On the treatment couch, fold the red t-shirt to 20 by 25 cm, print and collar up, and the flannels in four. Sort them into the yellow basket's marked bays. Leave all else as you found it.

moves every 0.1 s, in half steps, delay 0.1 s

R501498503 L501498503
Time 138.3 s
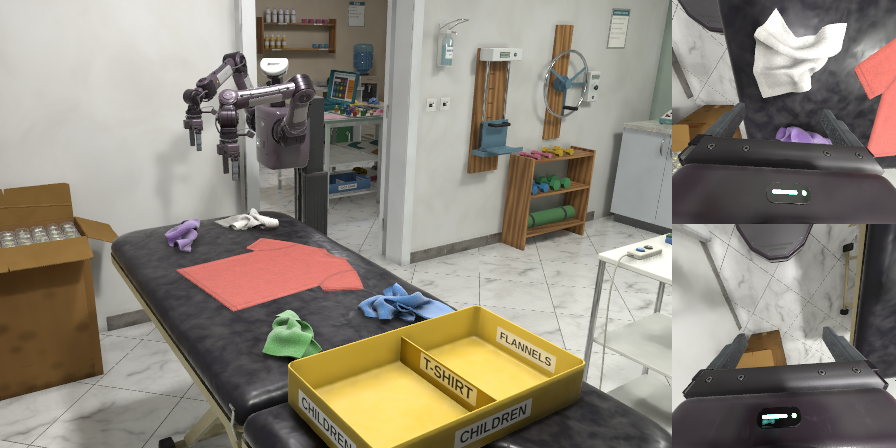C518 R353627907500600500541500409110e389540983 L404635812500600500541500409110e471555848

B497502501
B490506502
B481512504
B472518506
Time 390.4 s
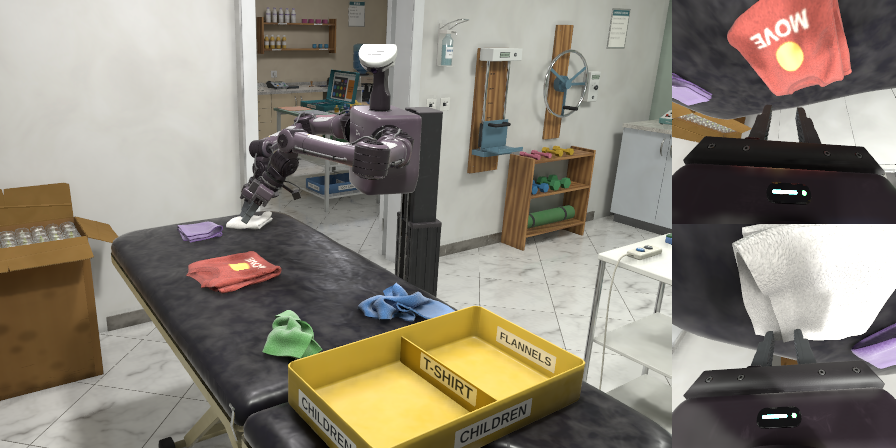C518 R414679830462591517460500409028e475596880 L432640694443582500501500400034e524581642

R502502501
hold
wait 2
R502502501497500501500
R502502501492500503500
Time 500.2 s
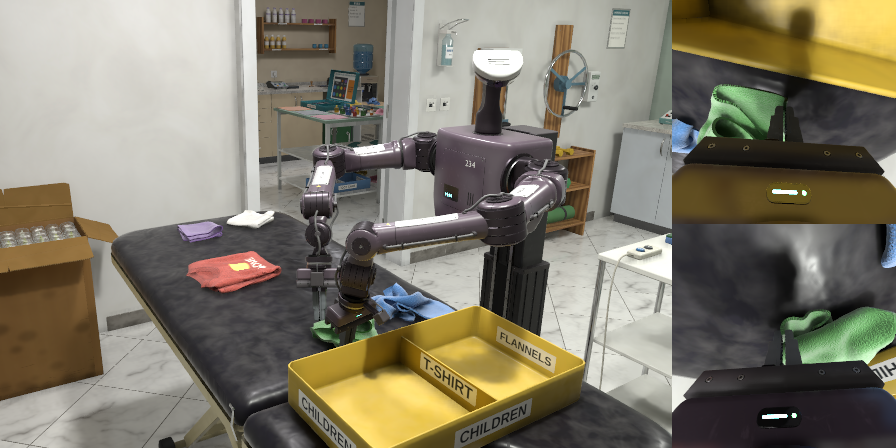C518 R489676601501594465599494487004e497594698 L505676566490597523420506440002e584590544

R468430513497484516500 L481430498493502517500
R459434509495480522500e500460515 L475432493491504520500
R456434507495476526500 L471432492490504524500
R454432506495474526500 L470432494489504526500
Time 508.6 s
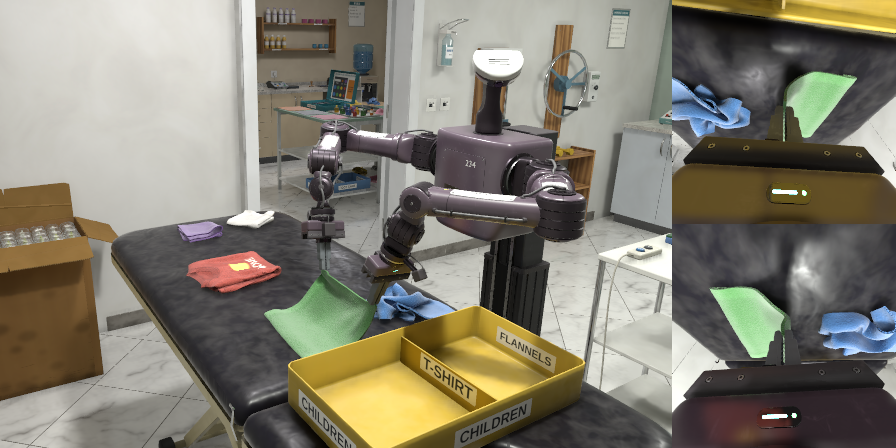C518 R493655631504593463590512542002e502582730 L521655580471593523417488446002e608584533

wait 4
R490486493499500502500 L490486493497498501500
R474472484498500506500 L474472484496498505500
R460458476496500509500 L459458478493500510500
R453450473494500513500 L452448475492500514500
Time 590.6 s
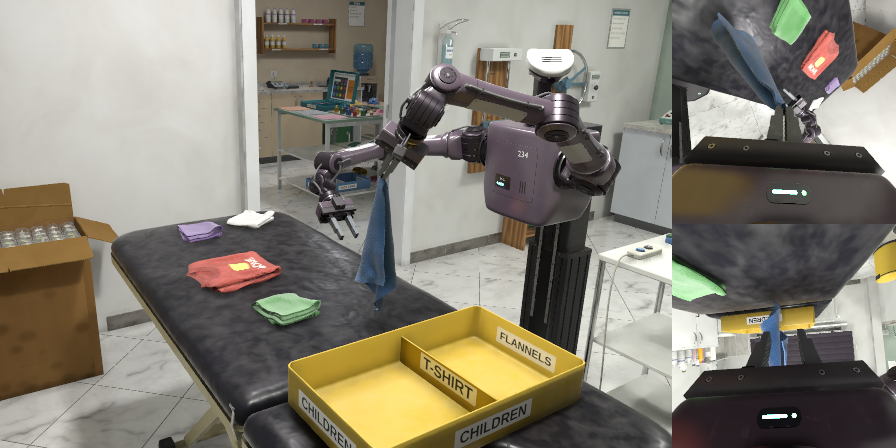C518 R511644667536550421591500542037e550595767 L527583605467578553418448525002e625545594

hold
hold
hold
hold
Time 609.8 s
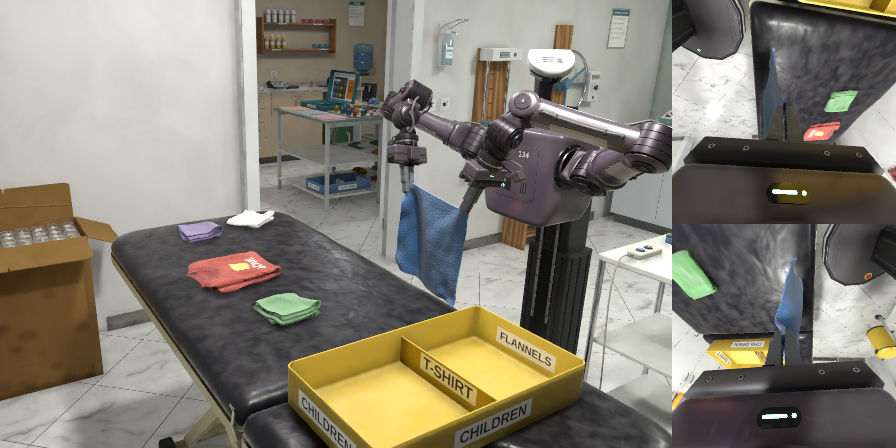C518 R552610669502592462590515542003e554562768 L581608617468592522418485445002e668557567

hold
hold
hold
R490510493502500494500e496492485 L490512493503500493500e482490505
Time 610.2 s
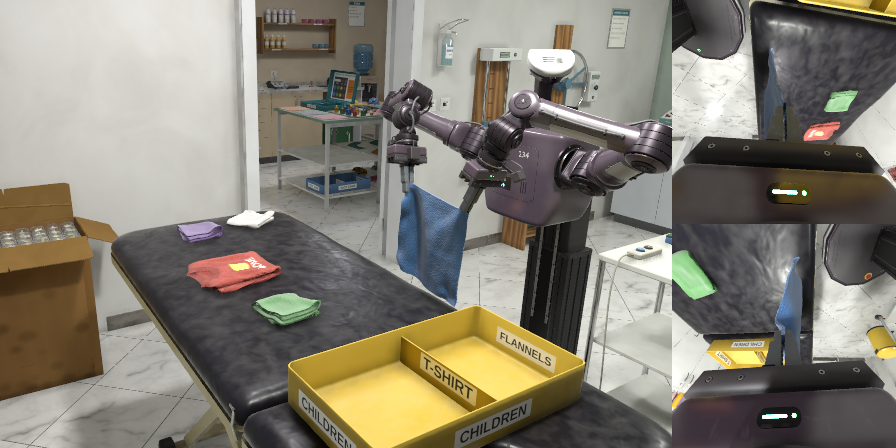C518 R552610669502592462590515542003e554562768 L581608617468592522418485445002e668557567

R474522484507498488500e493482471 L474524484506502487500e467482510
R456532475511498481500e491468450 L456532477511502481500e447480516
R444534469512500477500e492460433 L442534468512500477500e431474525
R433528464509502484500e490472428 L433530463509500484500e427480527
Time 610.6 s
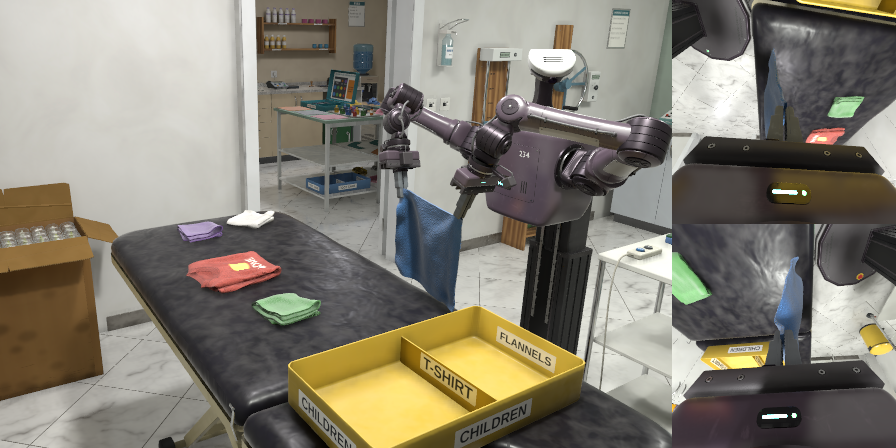C518 R547615665511594467590505543003e553558762 L576612614477594526416495446002e662554569

R429522463e485490433 L432522460e435492524
R433520463498500504500e485500439 L434520461498500504500e441500520
R437520464495500507500e487504444 L437522464495498507500
R451522472 L449522472
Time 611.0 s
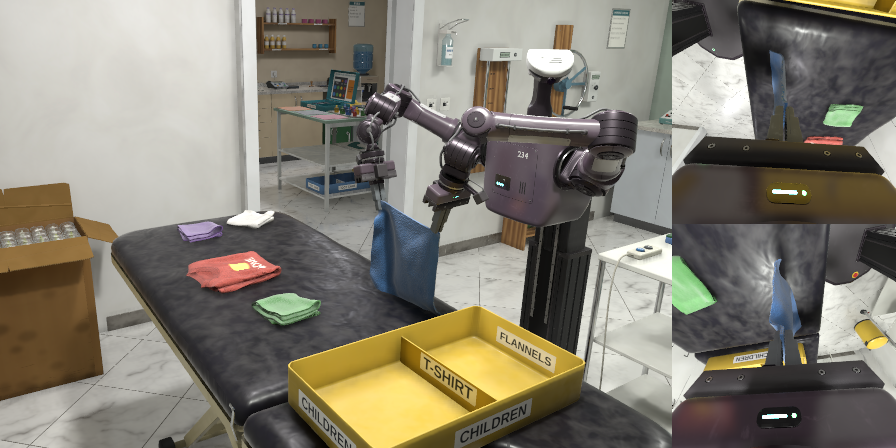C518 R531621657517594470590497543003e551554747 L560619605484594530416503446002e648551575

R469520482 L467520481499500502500
R486512492 L485512494
R498502499 L498502499
hold
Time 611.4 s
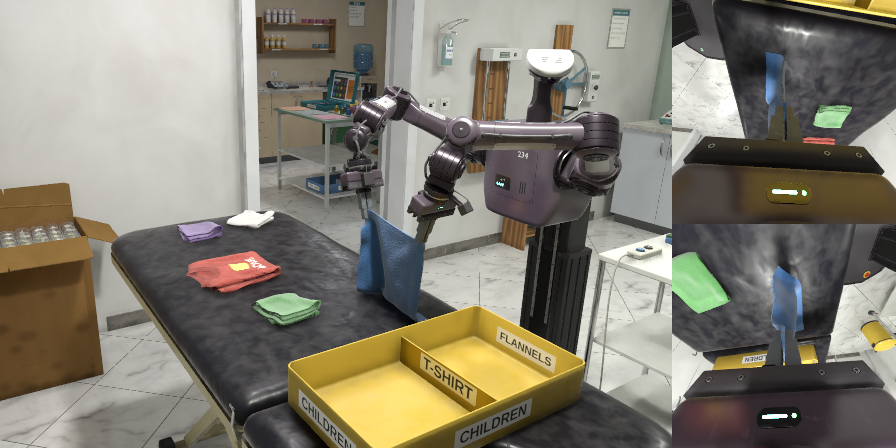C518 R522625652515594469590500543003e549555741 L551623600482594529416501445002e641553577

hold
hold
L502500501
hold
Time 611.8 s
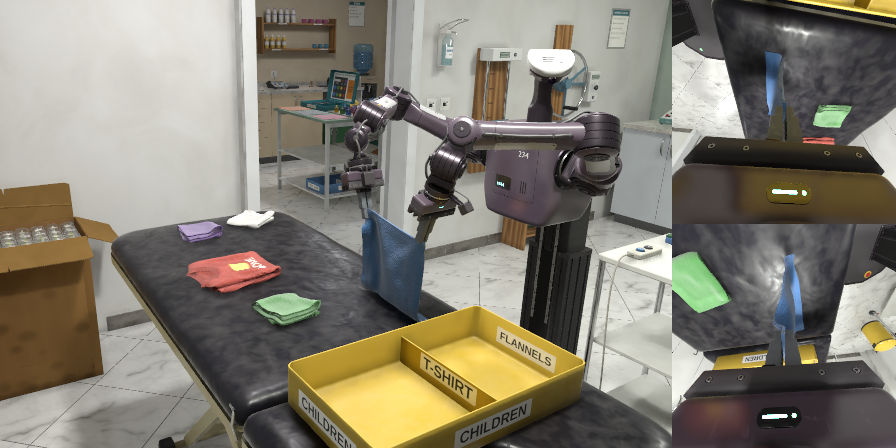C518 R523625652515594469590500543003e549555741 L551623600482594529416500445002e641553577

R502500501
hold
hold
hold
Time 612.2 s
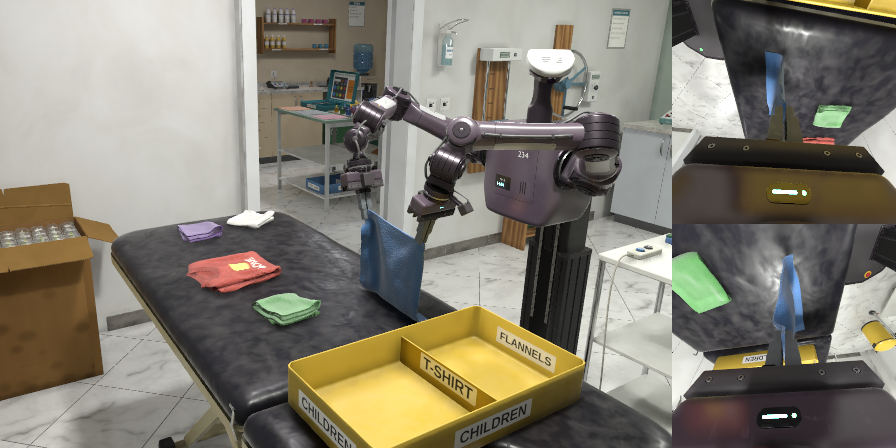C518 R522625652515594469590500543003e549556741 L551623600482594529416500445002e641553577

hold
R501498503
hold
hold
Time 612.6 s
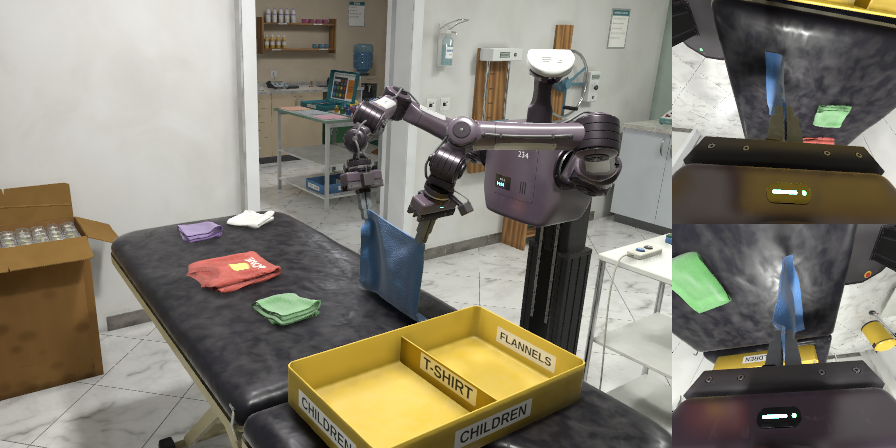C518 R522625652515594469590500543003e549556741 L551623600482594529416500445002e641553577

hold
hold
hold
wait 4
R487512494 L491514496
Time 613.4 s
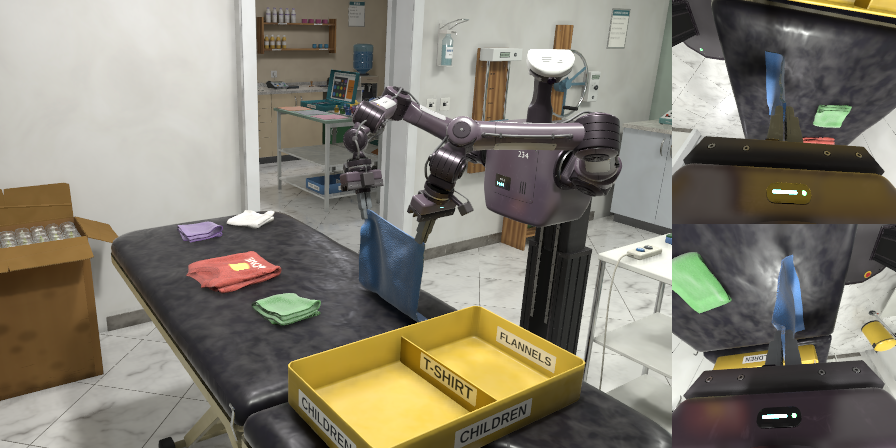C518 R522625652515594469590500543003e549556741 L551623600482594529416500445002e641553577

R471528487500498500500 L476530490500498500500
R454546480 L460548483500496500500
R441556475502498501500 L450560479500496500500
R438562473502496501500 L449564478499496502500
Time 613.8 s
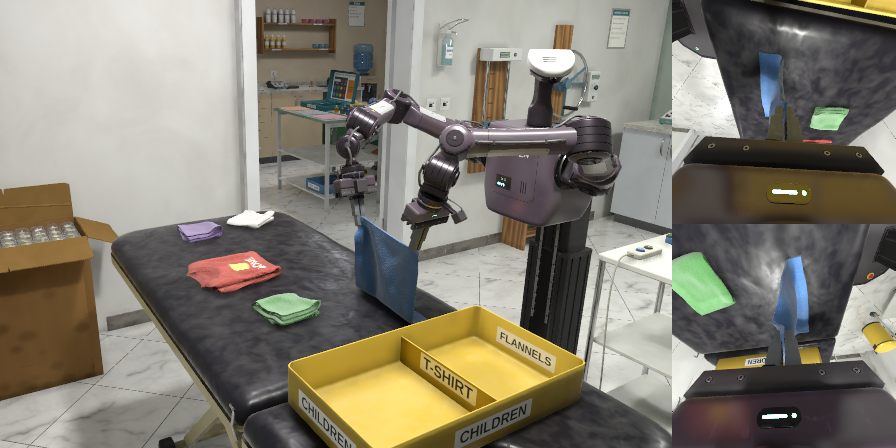C518 R516631649515594469590500544003e548558735 L546629598481594529417501444002e636556578

R441560475499496502500 L449562478498496504500
R442560477496496505500 L450560479496494505500
R444558478495496507500 L453558482495494507500
R457546484497498507500 L462546488
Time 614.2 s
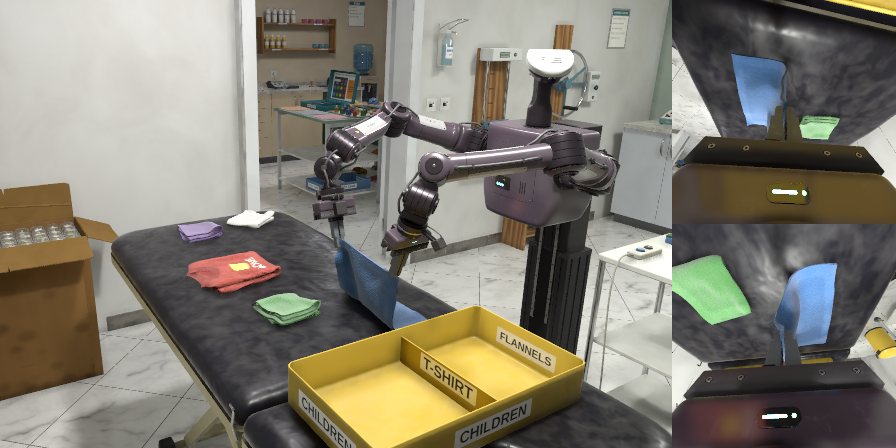C518 R502645643516594469588501547003e546566719 L534644593479594527419499442002e625564582

R472530488 L473532491497498503500
R488514497498500504500 L489514495497498503500
R499504502
hold
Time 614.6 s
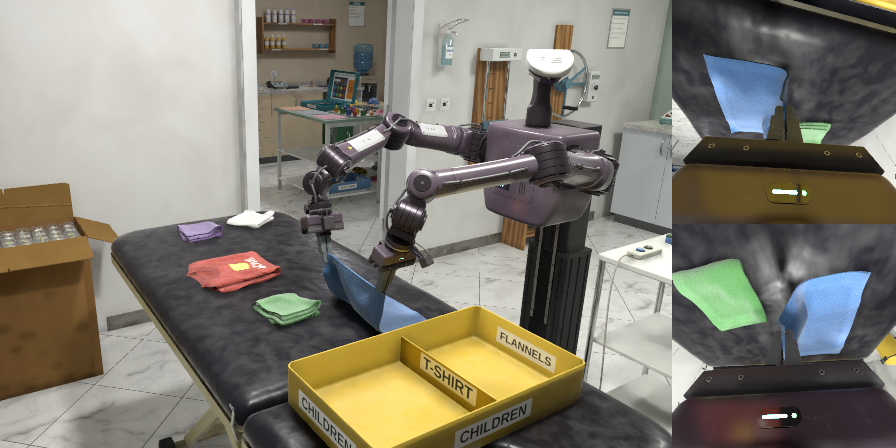C518 R494653640513594468588504548003e547573711 L527652590476594525420496440002e620570585

hold
hold
hold
R505498504
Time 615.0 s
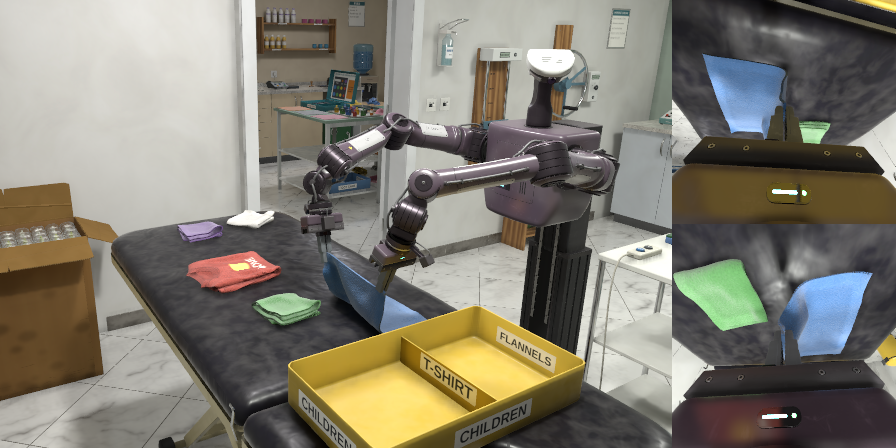C518 R494653640512594468588505548003e547573711 L527651590476594525420495440002e620570585

R507498505
R507498505
hold
hold
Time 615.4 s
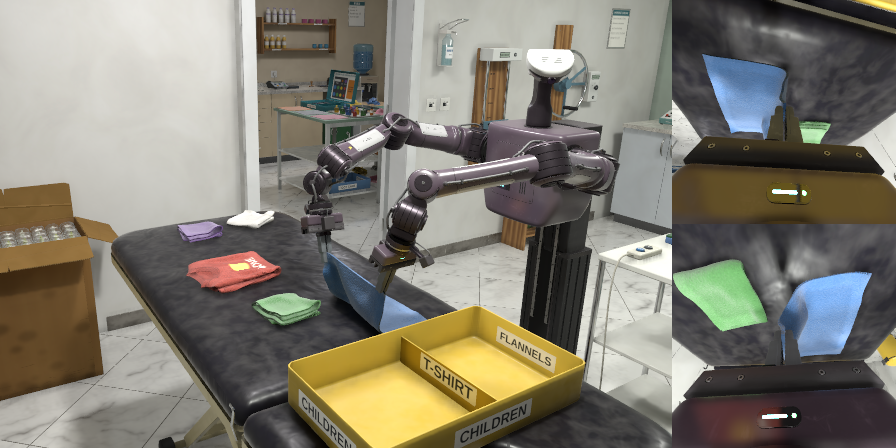C518 R494653640512594468588505547003e547573712 L527651590476594525420495440002e620570585

hold
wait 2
R522496516502498494500 L522496514502500496500
R539496530505498489500 L542496529504500491500e509490495
R554504541508496486500 L561504541508500486500e512490492
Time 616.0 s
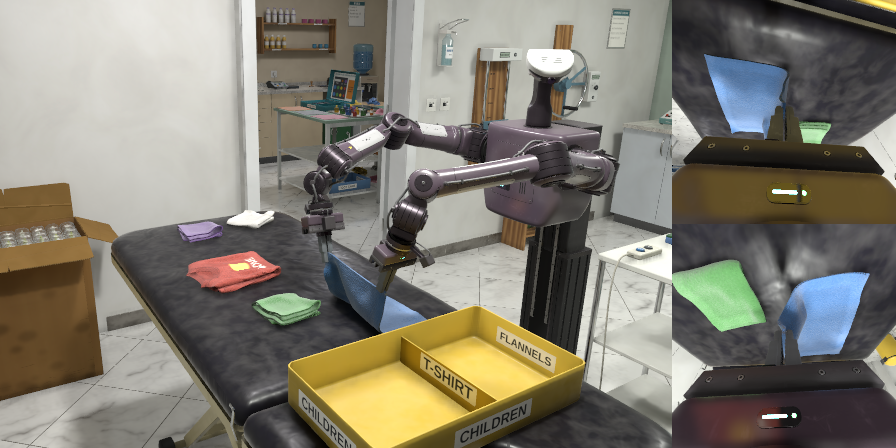C518 R496653641514594469588503548003e546572713 L529651591477594525420496440002e621569584

R566518548510496482500 L572518551511502481500
R565532547510496482500e494500524 L571534548509502480500
R559546545509496484500e496508515 L566546544508500482500
R553558538511498485500e492526508 L559556541507500483500
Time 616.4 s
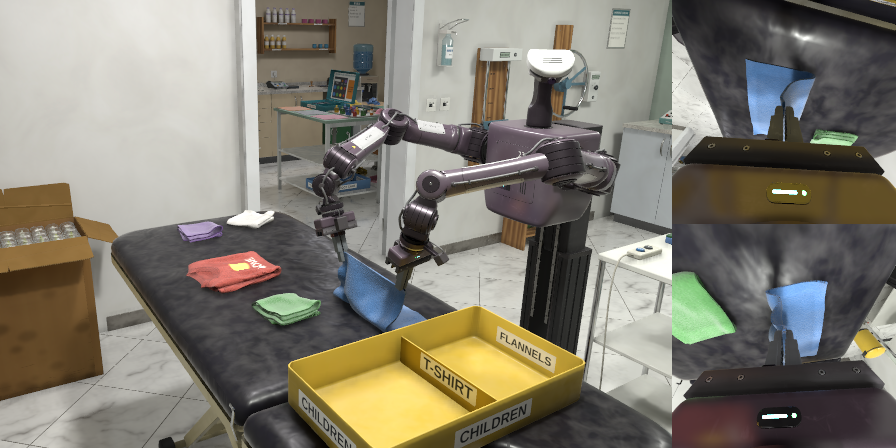C518 R508657650525594475586490550003e545570721 L542655601489594531420510441002e625568580

R549566534508498486500 L554564536506502485500
R543570532507498488500 L547570531506502487500
R538568527507498490500 L541570526505500489500
R525550517 L527558518
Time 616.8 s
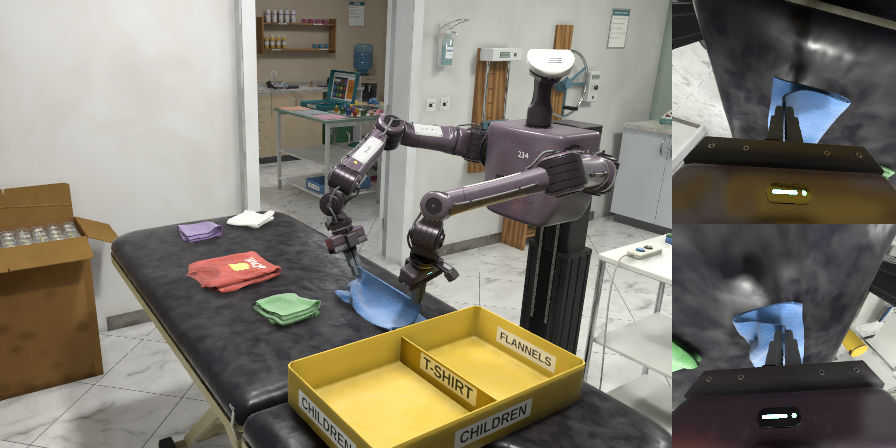C518 R519671658535592482583478551003e543577724 L554669609499593536421522443002e626575578

R511528509 L512542507501500498500
R503510503 L506520501
hold
hold
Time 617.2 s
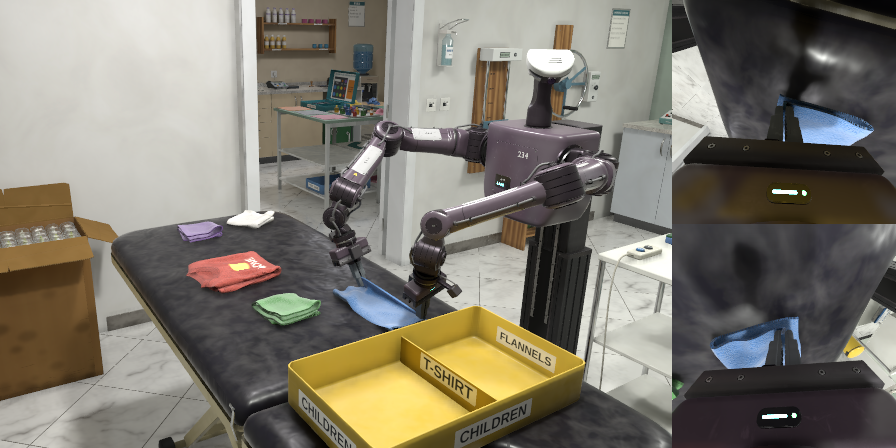C518 R522679660537591483583475551003e543581725 L557679611502593537422525443002e625581578

L502502501
hold
hold
L502498501
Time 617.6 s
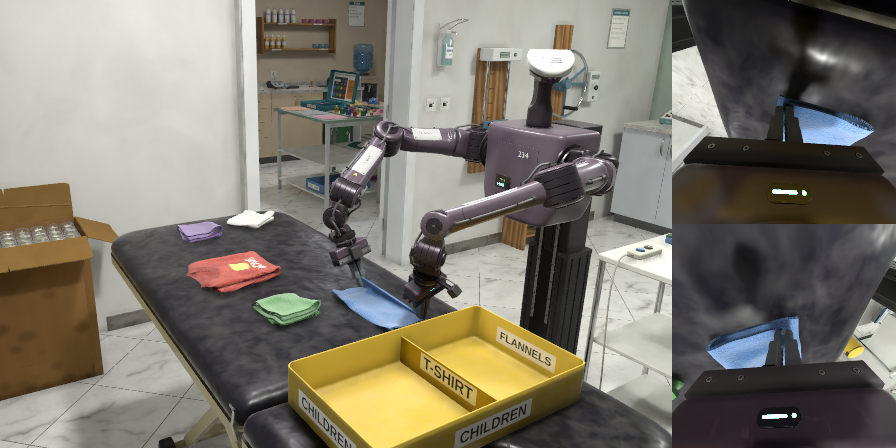C518 R522679660537591483583476551003e543581724 L557679611502593537422525443002e625581578

hold
hold
hold
R504498502500500500519 L502500501500500500519
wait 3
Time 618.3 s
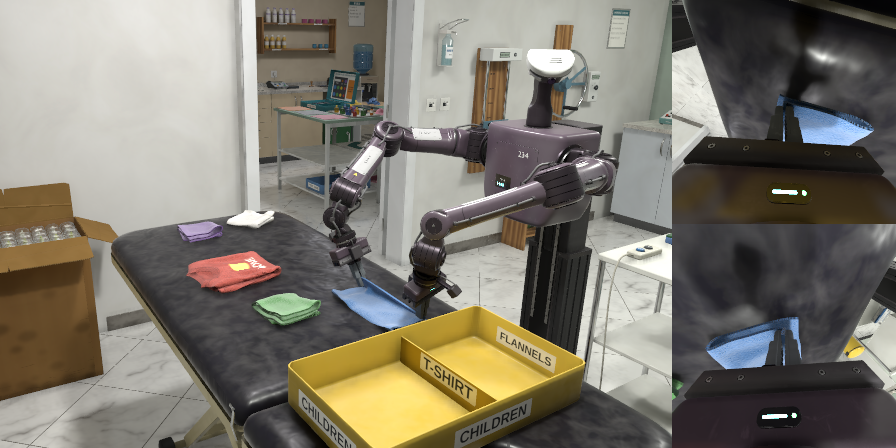C518 R522679660537591483583476551003e543581725 L557679611502593537422525443002e625581578

hold
hold
hold
hold
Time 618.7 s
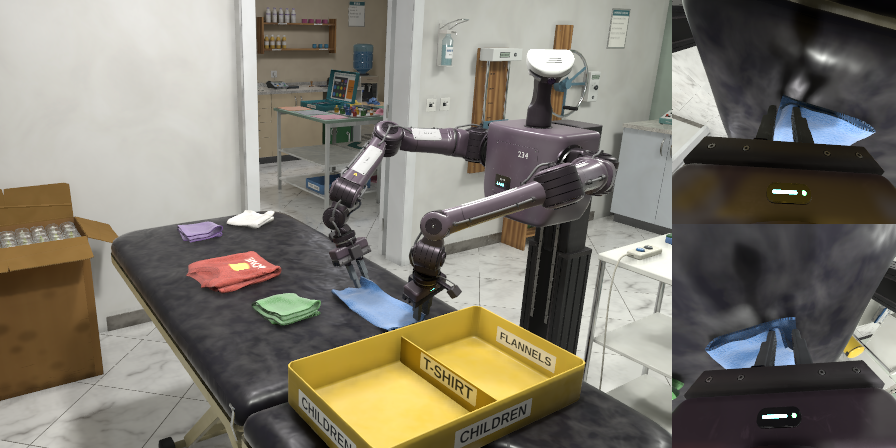C518 R522679660537591483583475551022e543581725 L557679611502593537422525443021e625581578

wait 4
R502498501
hold
hold
hold
R498480506 L507480494500500500503
R492460509500500500503 L508460486
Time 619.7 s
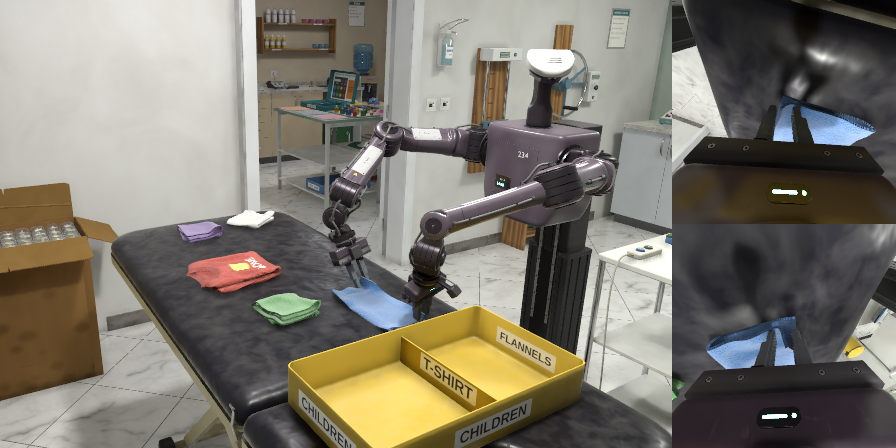C518 R522678660537591483583475551022e543581724 L557679611502593537422525443021e625581578

R495452507500502500500 L506452487499502502500
R507454499499506502500 L501454492498508504500
R519456486498514504500 L497458497500516504500
R529462478499522506500 L494464499500522504500
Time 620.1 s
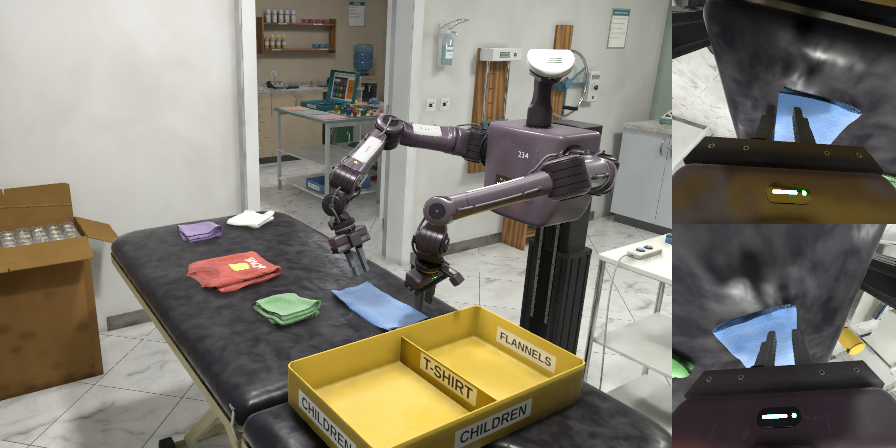C518 R521668660536592482585477548022e543576727 L557669609502593537419523446024e627576577

R537466466499528508500 L490470498499528506500
R542470459497532507500 L489476495499534508500
R544478458497534507500 L489482495499536508500
R544486458499534508500e499504506 L489486495499534508500
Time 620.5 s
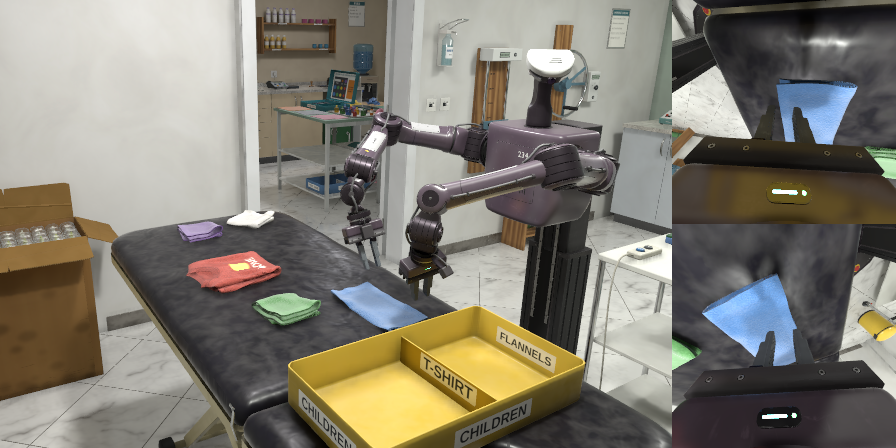C518 R529662652526593473594482528025e543575736 L555663608506593536408518466024e624571580

R540490458497532507500e500506496 L490492493499532508500
R536494461497528507500e499508493 L491498492499530506503
R535500463498528506500e499506482 L491500492499528506500
R535500465498528506500e499508478 L491498492501528509500
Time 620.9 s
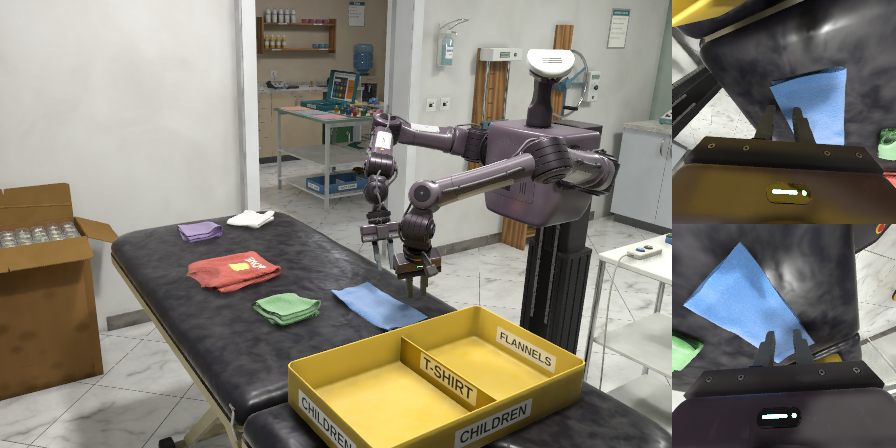C518 R537660643513594467599488505025e543576738 L552662606509594533401513489024e620568586

R534500462498526506500 L490500489501528509500
R534502462499526508503 L490502487499526506500e474514524
R534502460499526508500 L490500487499526506500e474518524
R533502460498526506500 L491502485499528506500e474520524
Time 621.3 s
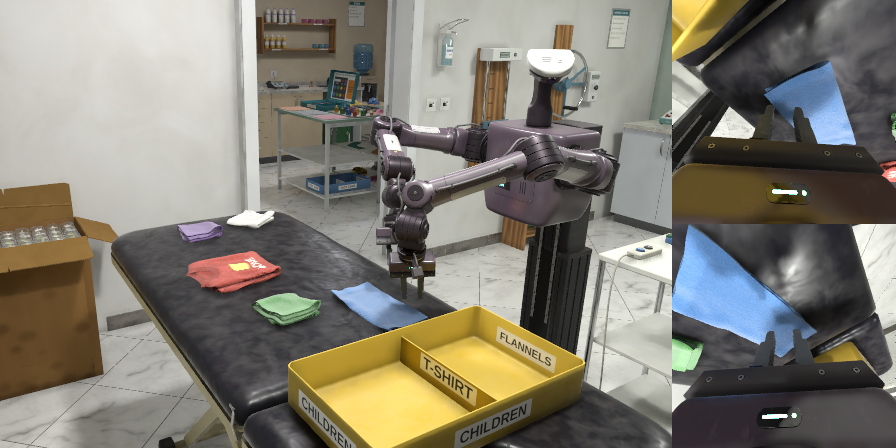C518 R544661634501594465599493485025e542578732 L549662603511594532401508510027e616568590

R532504461498528506500 L491504485499528508500e476518526
R532506461499528508500 L491504485499526508500e475522528
R531508463499524508500 L492504483499524506500e477516527
R528506466498520506500 L493504486499522506500e479512528
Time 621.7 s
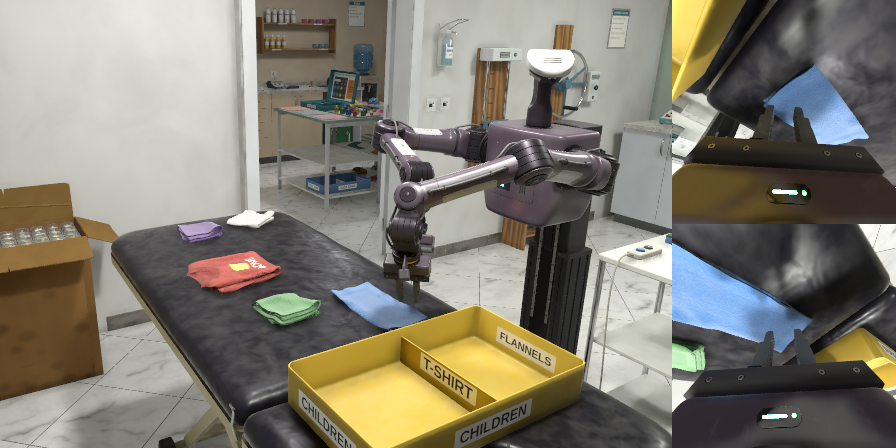C518 R551662625489593465594498465028e543579722 L546663600512595529405502531027e612571594

R522506475498518504500 L494504489498518504500e479518524
R517504481498514504500 L497502492498514504500e482520521
R508504491 L501502498
hold
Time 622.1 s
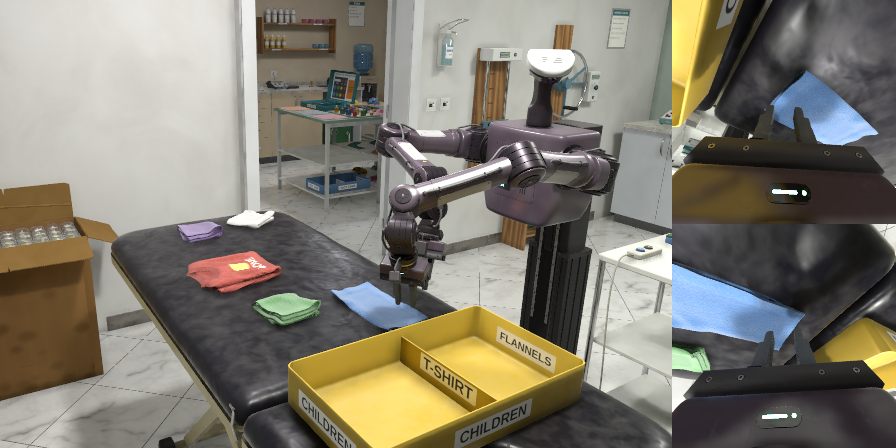C518 R555664620482592465589500454028e545580712 L544664597512596527410500543027e609573597

hold
R503498503 L504498502
hold
B500500499
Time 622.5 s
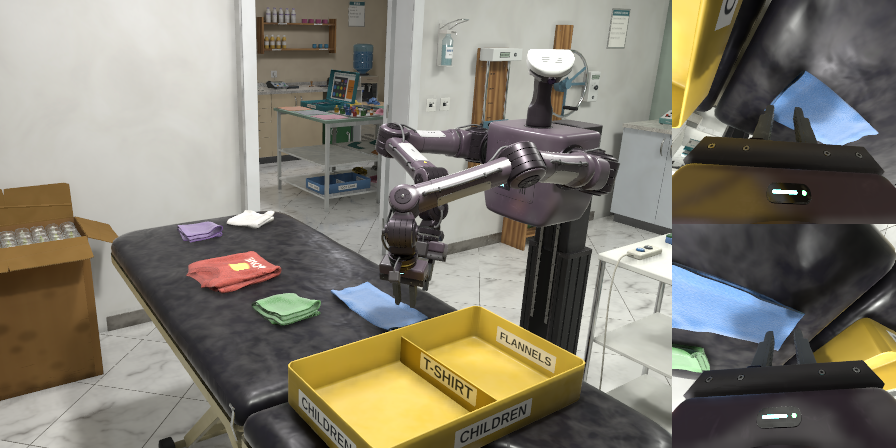C518 R555664620482592465589500454028e546580712 L544664597512596527410500543027e609573597

B501502492
B504504480
B507507465
B509510453
